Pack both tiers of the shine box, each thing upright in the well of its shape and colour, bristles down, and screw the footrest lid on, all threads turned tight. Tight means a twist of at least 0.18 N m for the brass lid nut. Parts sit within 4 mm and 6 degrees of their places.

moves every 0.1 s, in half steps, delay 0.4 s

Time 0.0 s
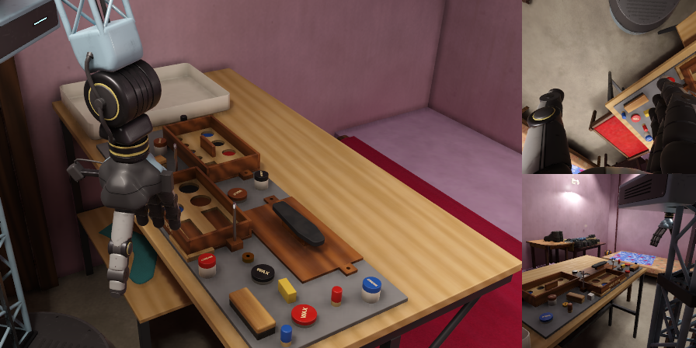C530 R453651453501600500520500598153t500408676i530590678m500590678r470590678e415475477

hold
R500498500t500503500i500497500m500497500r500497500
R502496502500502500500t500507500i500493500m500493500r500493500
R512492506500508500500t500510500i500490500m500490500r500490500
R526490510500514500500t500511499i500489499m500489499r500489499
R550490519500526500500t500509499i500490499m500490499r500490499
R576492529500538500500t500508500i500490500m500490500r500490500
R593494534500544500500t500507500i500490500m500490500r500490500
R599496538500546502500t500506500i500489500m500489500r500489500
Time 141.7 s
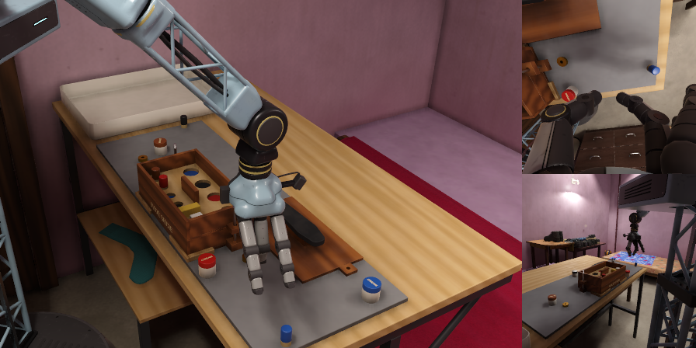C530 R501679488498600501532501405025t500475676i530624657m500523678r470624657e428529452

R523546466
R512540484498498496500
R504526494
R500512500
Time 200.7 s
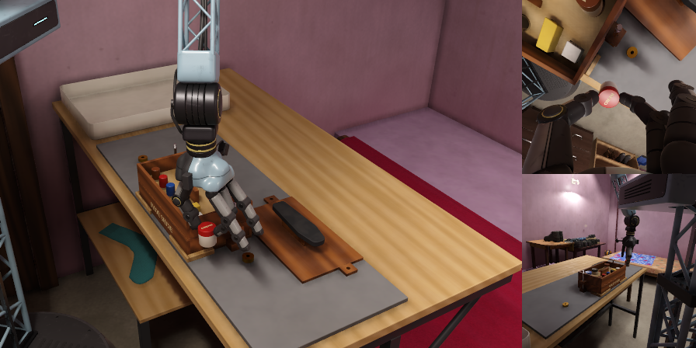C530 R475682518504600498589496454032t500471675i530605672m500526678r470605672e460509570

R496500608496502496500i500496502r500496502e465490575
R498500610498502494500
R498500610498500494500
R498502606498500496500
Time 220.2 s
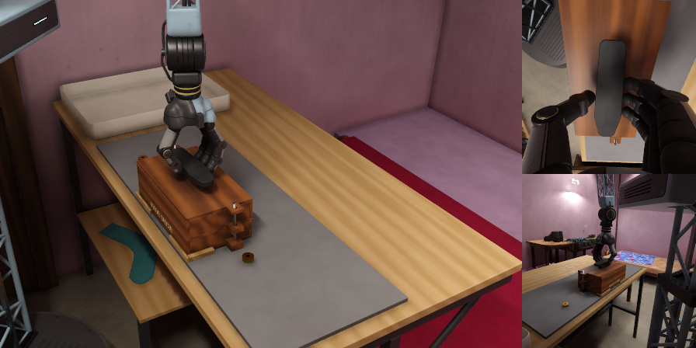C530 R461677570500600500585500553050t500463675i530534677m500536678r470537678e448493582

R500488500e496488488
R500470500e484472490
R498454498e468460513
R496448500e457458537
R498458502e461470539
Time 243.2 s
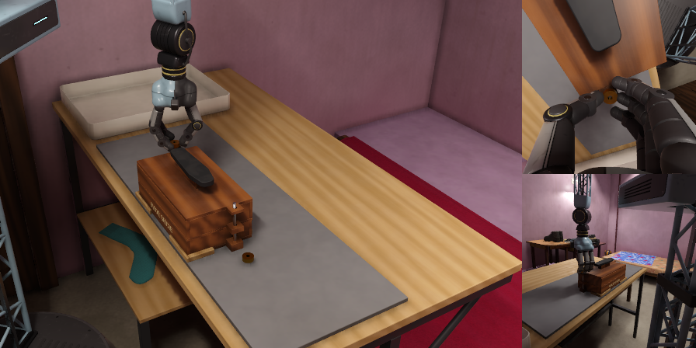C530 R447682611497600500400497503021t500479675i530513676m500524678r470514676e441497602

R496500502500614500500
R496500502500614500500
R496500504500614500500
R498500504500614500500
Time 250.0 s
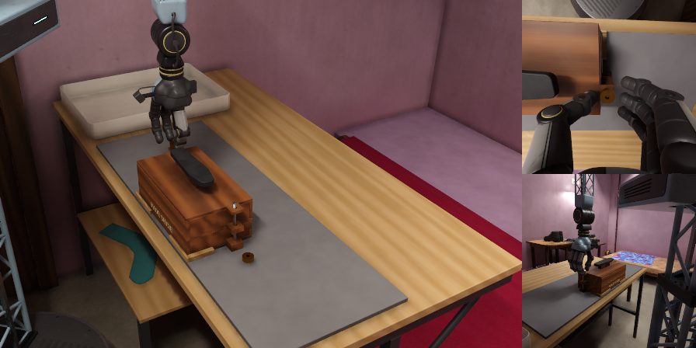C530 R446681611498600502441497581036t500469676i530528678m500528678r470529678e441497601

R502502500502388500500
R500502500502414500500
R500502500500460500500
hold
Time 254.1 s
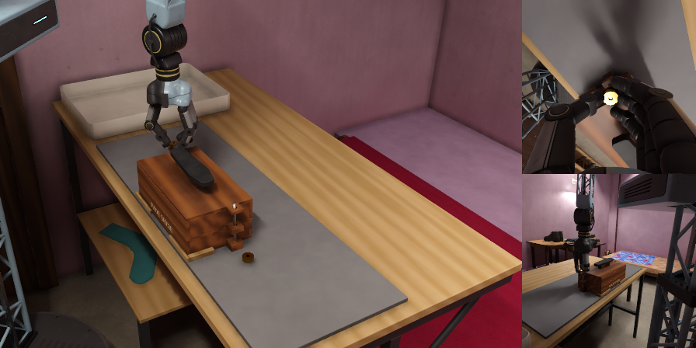C530 R445682610502600500598497483022t500480676i530512676m500524679r470514676e447498594

R502500498500596502500t500509497m500489497
R500500498500594500500t500511496i500499500m500488497r500499500
R500500498500592500500t500512496i500498500r500498500
R500500498500590500500
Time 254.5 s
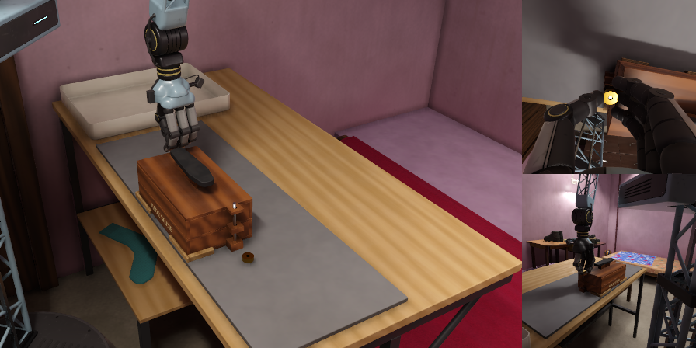C530 R446682610502600498555497417022t500479676i530514676m500524679r470515676e453501583

R498500498500588500500m500488496e506504486
R498500498500586500500t500511496
R498500498500586502500t500510496r500501500
R498500498500572502500t500509497i500501500m500489497
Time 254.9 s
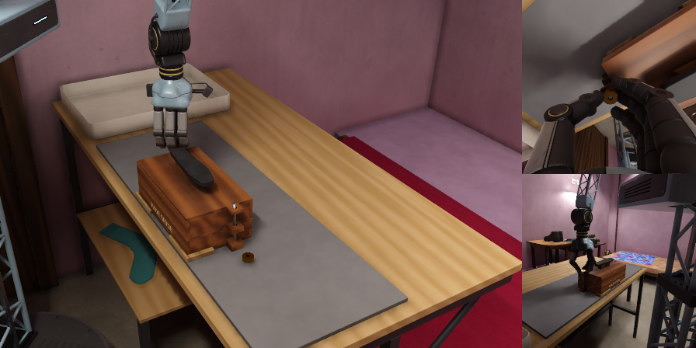C530 R446682610500600497487497401022t500479676i530513676m500524679r470515676e456504576

R498500498500538500500m500490497
hold
hold
Rt500508497m500491497
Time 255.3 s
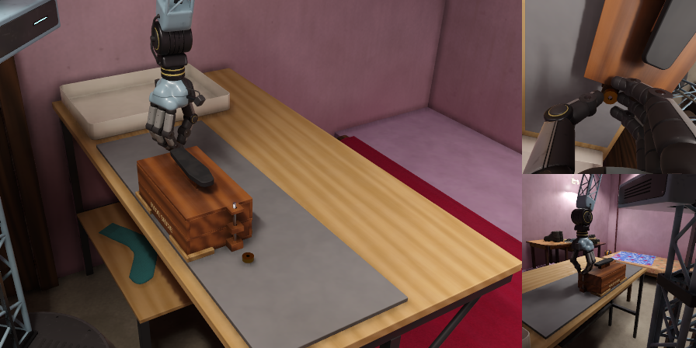C530 R446682610498600498429497429022t500479676i530512676m500523679r470514676e458505572

R496500500t500503499m500496499
Rt500499500m500501500
Ri500501500r500501500
Rm500501500
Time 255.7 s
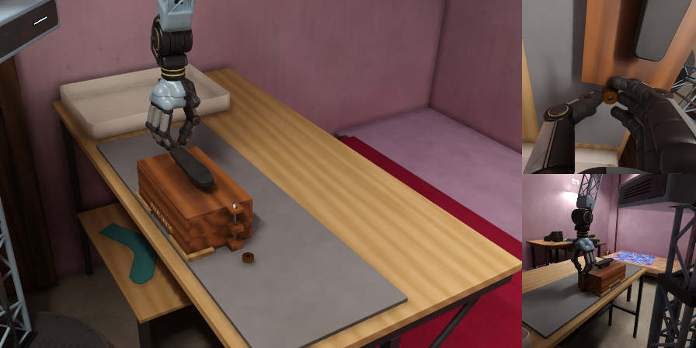C530 R447682610498600498423497437022t500479676i530513676m500524679r470515676e458505571

Rt500499500i500502500m500501500r500502500
Rt500498500i500503500m500503500r500503500
Rt500494500i500509501m500506500r500508501
Rt500492499i500512501r500510501
Ri500511501m500503499r500509501
Rt500497500i500507501m500500499r500506501
Ri500504501m500499499
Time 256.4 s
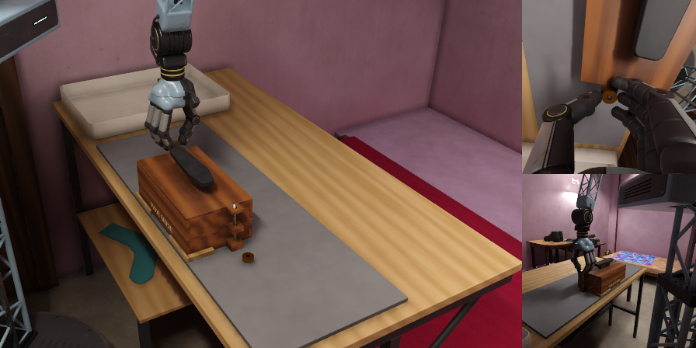C530 R446682610498600498423497436027t500476676i530515676m500525679r470516676e458505572

R500498500500498500500m500499500r500502501
R500498498500472500500
R498498498500436500500r500501500
R498498498500418500500
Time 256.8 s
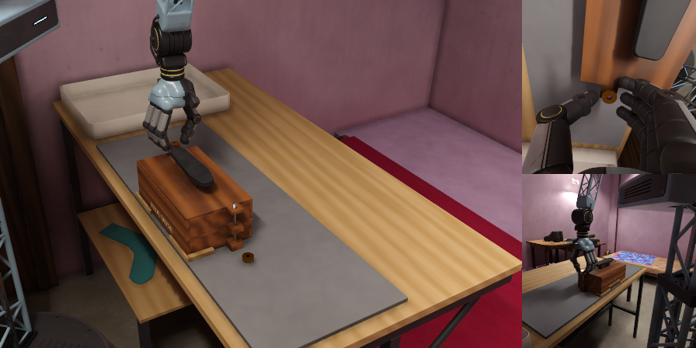C530 R446682610498600498423497436038t500469676i530526677m500530678r470526677e458505572

R498498498500416500500e490490518
R500496498502416500500
R500496500502414500500
R500498500500412500500
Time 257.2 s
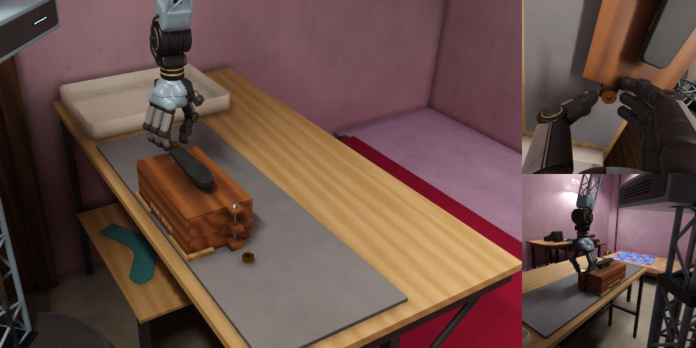C530 R446682610498600498440497420037t500469676i530528678m500529678r470528678e458504572

R500500500500410498500
R500500500500408498500
R498500500500406500500
R500500500500402500500
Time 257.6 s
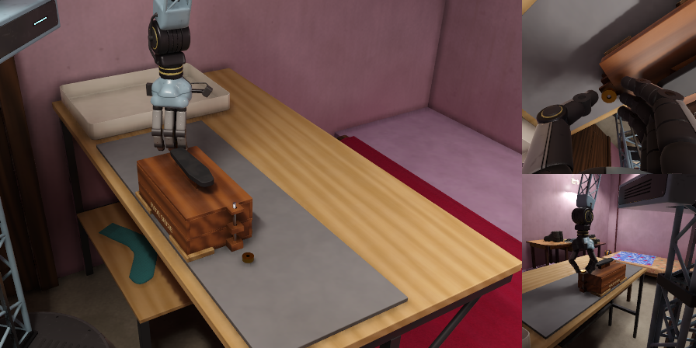C530 R446681610500600498501498400037t500469676i530528678m500529678r470528678e456502576

R500500500500400500500
R500498500500396500500
R500498500500390500500
R500500500500388500500
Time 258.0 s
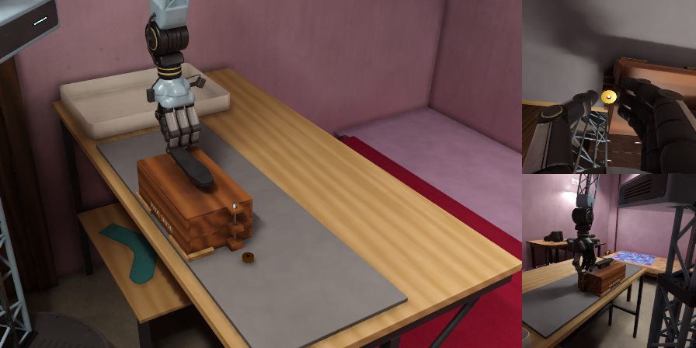C530 R446681610502600498559497419037t500469676i530528678m500529678r470528678e453501582

R500500500500388500500
R500500500500386500500
R498500498500386500500
R500500498500388500500
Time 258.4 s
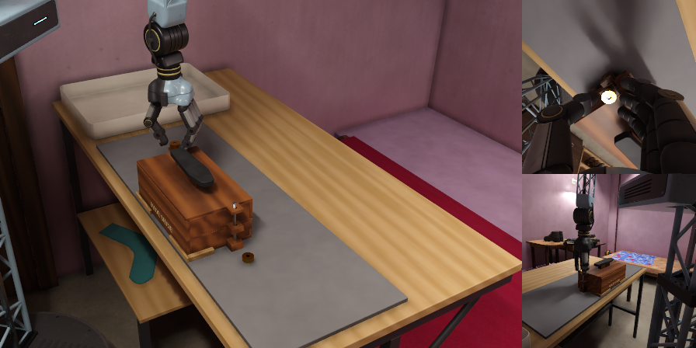C530 R446681610502600500600498496037t500469676i530528678m500529678r470528678e447498593

R500500500502388500500
R500498500502386500500
R500498500500386500500
R500500500500388500500
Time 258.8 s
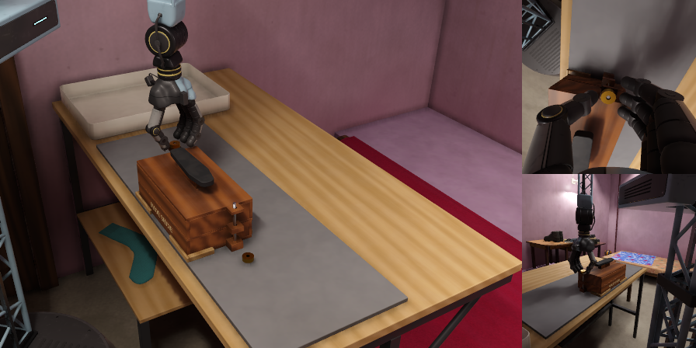C530 R446681610502600502567498574037t500469676i530528678m500529678r470528678e443497599

R498500500500388500500
R500500498500388500500
R500500498500388500500
R500500500500386500500
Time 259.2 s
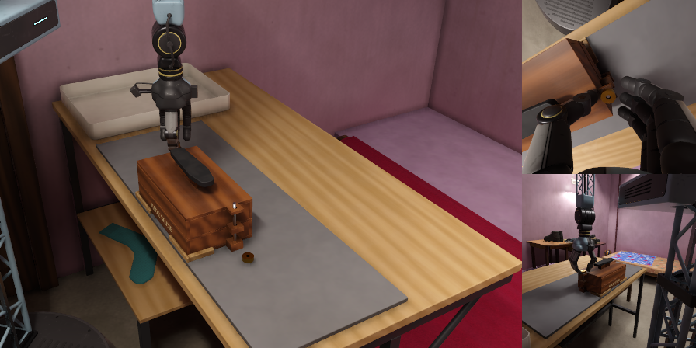C530 R446681611499600503485497599037t500469676i530528678m500529678r470528678e442497600

R502502500500386500500
R502502500500388500500
R500504500502388500500
R500502502502406500500
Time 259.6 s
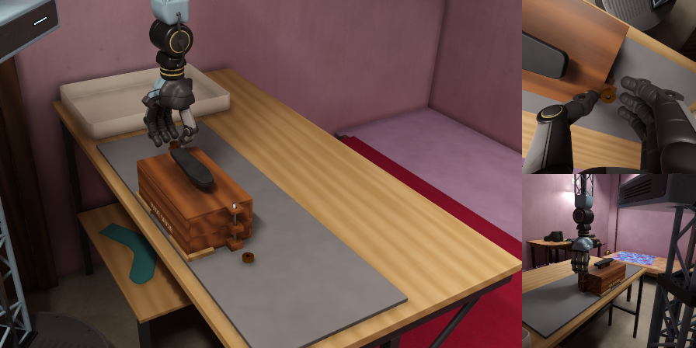C530 R446681611498600502421497562037t500469676i530528678m500529678r470528678e441497602

R500502500500450500500
R500500500
R500500500500500500500
hold
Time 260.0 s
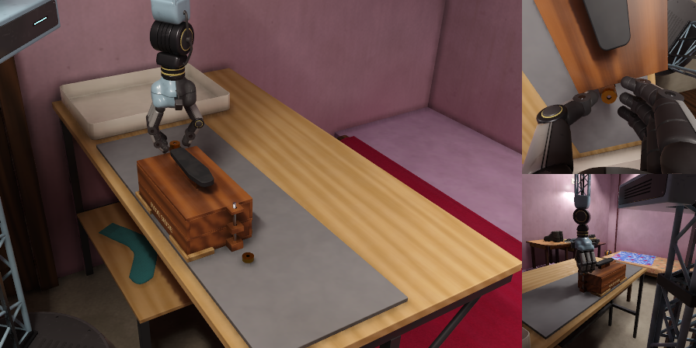C530 R446682611497600499405497468037t500469676i530528678m500529678r470528678e441498603

hold
hold
Rt500503500i500497500m500497500r500497500
Rt500507500i500494500m500494500r500494500
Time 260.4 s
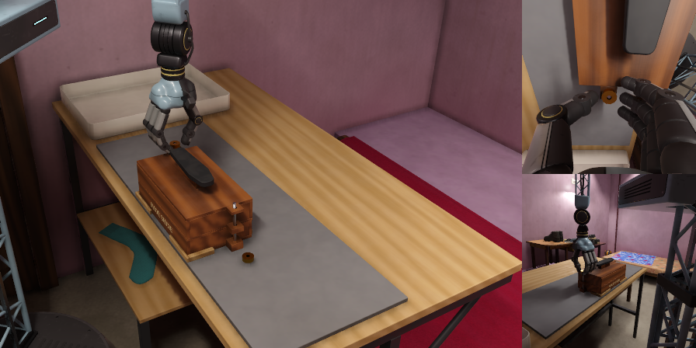C530 R446682611497600499415497447037t500469676i530528678m500529678r470528678e441498603

Rt500510500i500491500m500491500r500491500
Rt500505500i500495500m500495500r500495500
Rt500505500i500495500m500499500r500495500
Rt500503499i500500499m500498499r500500499
Rt500508497i500498499m500495498r500498499
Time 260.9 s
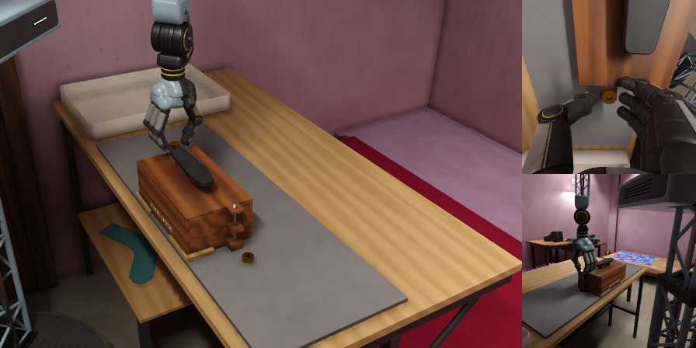C530 R446682611497600499415497448032t500471676i530526678m500527678r470526678e441498603

Rt500512495i500496498m500492497r500496498
R500500498500518500500t500513495i500495499m500491498r500495499
R500498498500564500500t500513495m500491497
R498498498500600500500i500497499m500490497
R498500498500614500500m500489497r500498500
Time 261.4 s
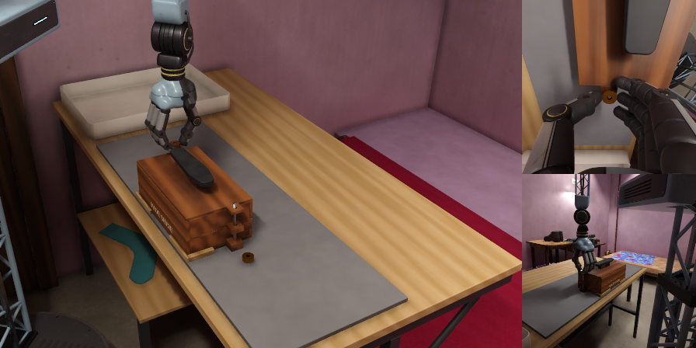C530 R446682611497600499415497448025t500476676i530520677m500524678r470520677e441498603

R498498498498616500500
R496498498498616500500t500512496i500499500
R496500498500616500500
R496498500500616500500
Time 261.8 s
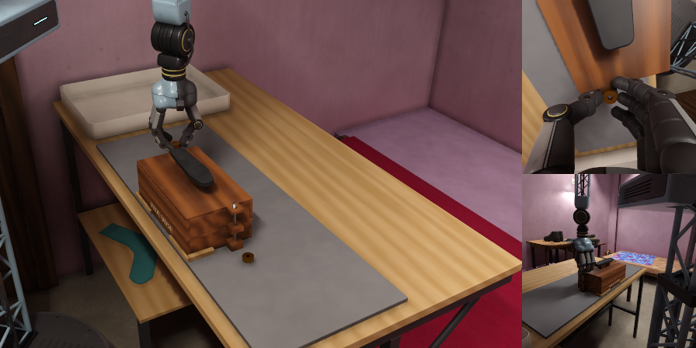C530 R446682611497600500401497487023t500478675i530515676m500524678r470515676e441498602

R496498500500616500500
R496500502500616500500
R496500502498616500500e506500494
R496500502498616500500e506500492
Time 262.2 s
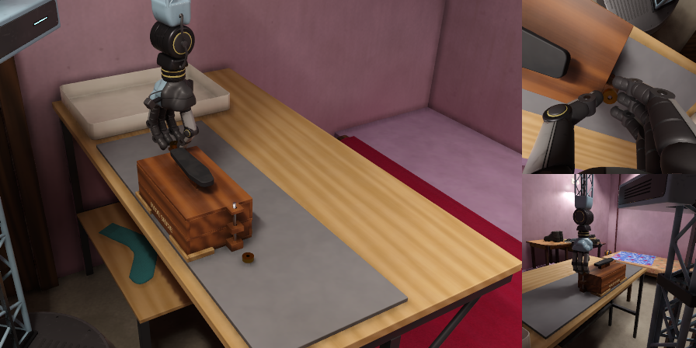C530 R447682610498600502427497568023t500478675i530514676m500524678r470514676e442498601

R496500502500636500500
R496500504500652500500e510500484
R498500504500650500500
R498500504500640500500e514504478
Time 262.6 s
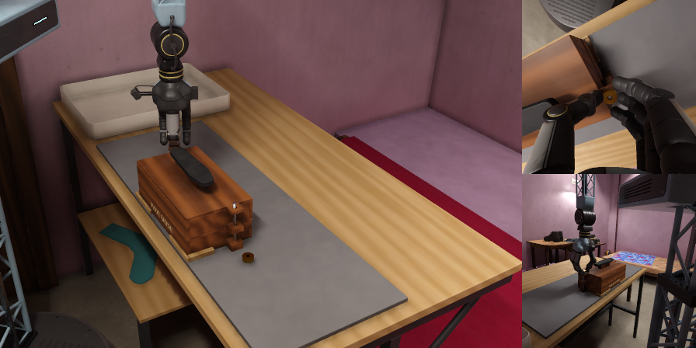C530 R446682610500600503497497600023t500478676i530514676m500524678r470514676e443498600

R500500504500622500500e519504468
R500500504500616500500
R502500504500614500500
R502500504500610500500
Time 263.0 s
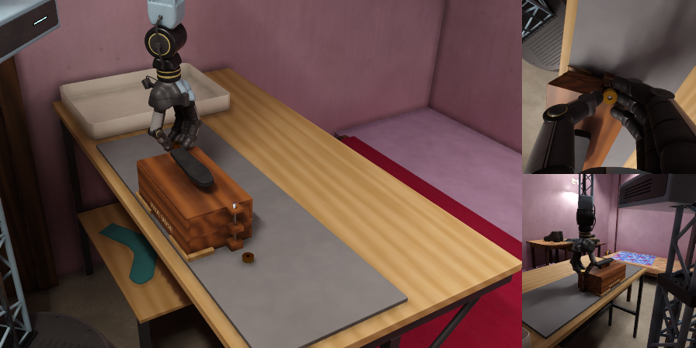C530 R446682610502600502569497573023t500478676i530514676m500524678r470514676e444498597

R502500502502606500500t500512496i500499500m500487497r500499500e535516439
R502500502502600500500
R504500500500598502500
R504500500500596502500
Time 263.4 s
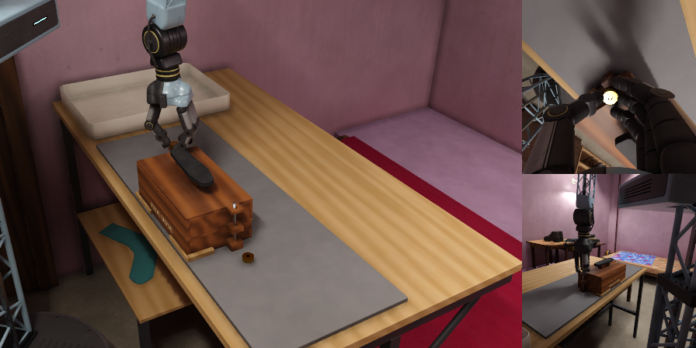C530 R445682610503600499597497476023t500479676i530514676m500524678r470514676e449500590

R502500500500594500500
R502500498500592500500t500511496m500488496
R502500498500590500500t500510496i500501500r500501500
R502500498500588500500
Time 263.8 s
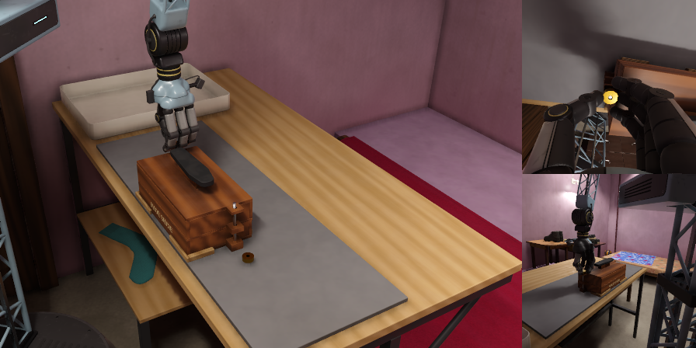C530 R446682610501600497553497415023t500479676i530513676m500524679r470513676e455503579

R500500498500588500500t500510497
R500500498500586500500e510508474
R500500498500582500500t500512496r500499500
R500500498500552500500
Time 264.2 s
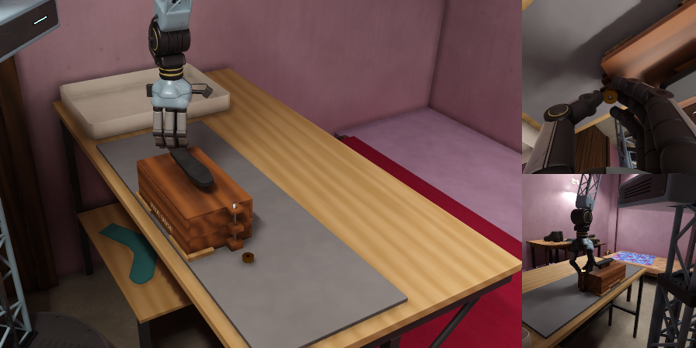C530 R446682610499600497485497401022t500479676i530513676m500524679r470513676e458505573

R498500498500518500500
hold
hold
Rt500508497m500491497r500501500
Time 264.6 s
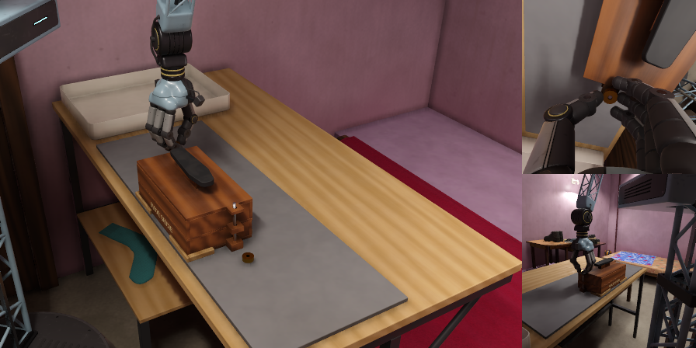C530 R446682610498600498428497430023t500478676i530514676m500524679r470514676e460507569

Rt500503499m500496499
Rt500499500m500501500
Ri500501500
Ri500502500m500501500r500501500
Rt500500499m500501500r500502500
Rt500498500i500503500m500503500r500503500
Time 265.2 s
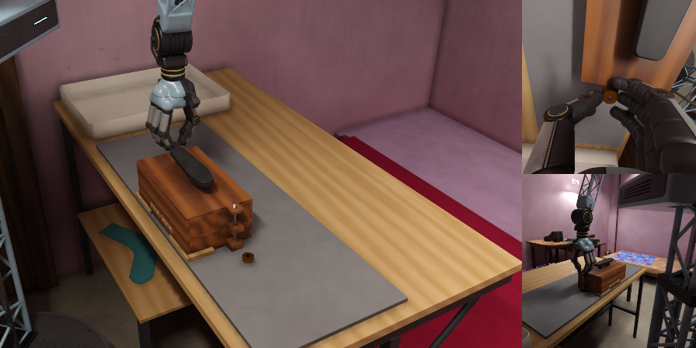C530 R446682610498600498423497437024t500477676i530514676m500524679r470514676e460507568

Rt500494500i500508501m500506500r500509501
Rt500492499i500511501r500512501
Ri500510501m500503499
Rt500497500i500507501m500500499r500507501
Rm500498499
R500500500502496500500i500502501m500498500
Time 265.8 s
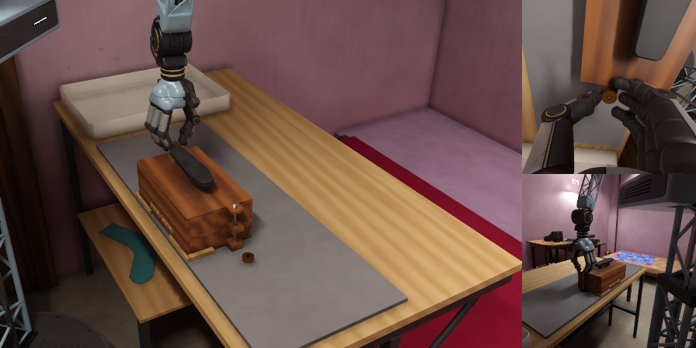C530 R446682610498600498423497436030t500474676i530517676m500528679r470517676e460507568

R500498500502468500500t500501500
R498498498500434500500
R498498498500418500500
R500496498500416500500
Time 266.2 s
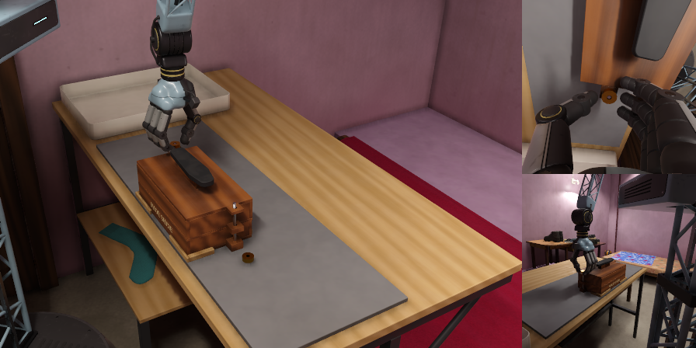C530 R446682610498600498423497436039t500468676i530527677m500530678r470528678e460507568

R500496498500416498500
R500498500500414498500
R500498500500412500500
R500500500500410500500
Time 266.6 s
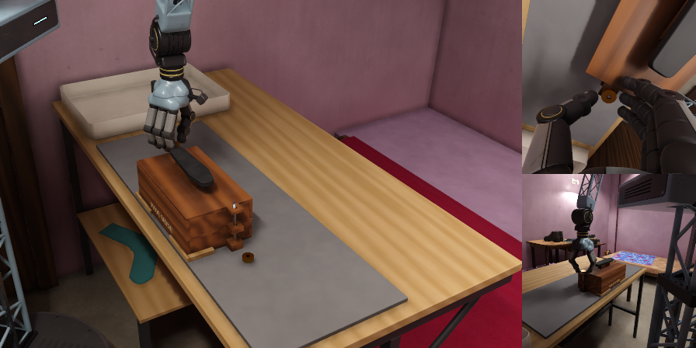C530 R446682610498600498455497411037t500469676i530528678m500529678r470528678e459506570

R500500498500408500500
R500500500500406500500
R500498500500404500500
R500498500500402500500
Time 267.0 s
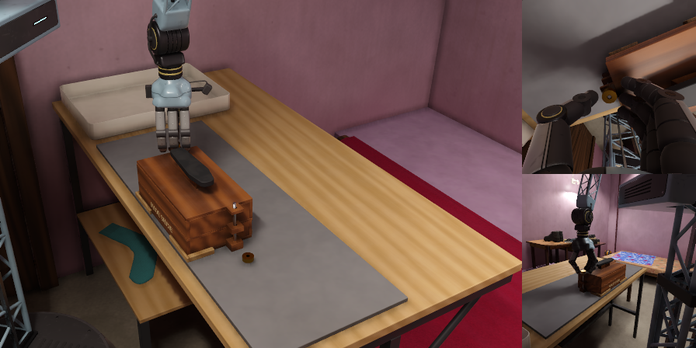C530 R446682610501600497520497402037t500469676i530528678m500529678r470528678e457504574

R500500500502398500500
R498500500500392500500
R500500500500388500500
R500498502500388500500
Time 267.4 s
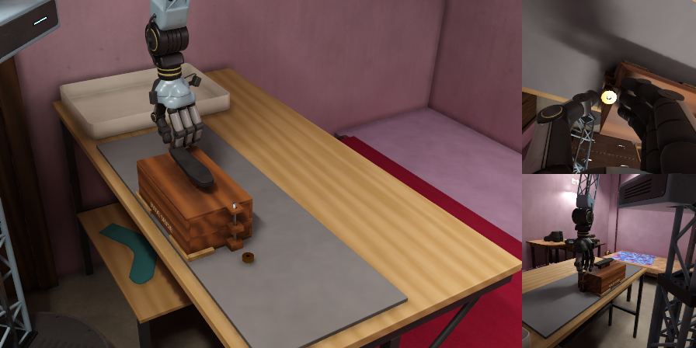C530 R446682610502600498580497440036t500469676i530528678m500529678r470528678e453501581

R500498500500388500500
R500500498500386500500
R498500498500386500500
R500500500500388500500
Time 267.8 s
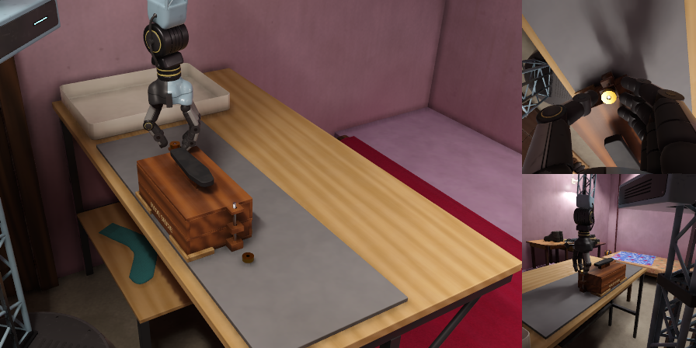C530 R446682610502600501598498518036t500469676i530528678m500529678r470528678e447498592

R500500500502388500500
R500500500502386500500
R500500498500386500500
R498500500500388500500
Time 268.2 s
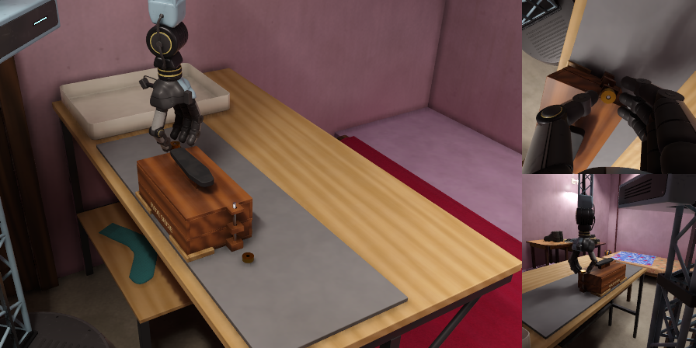C530 R446682610501600502549498587036t500469676i530528678m500529678r470528678e443497599

R498500500500388500500
R500500498500386500500
R502500498500386500500
R502502500502388500500
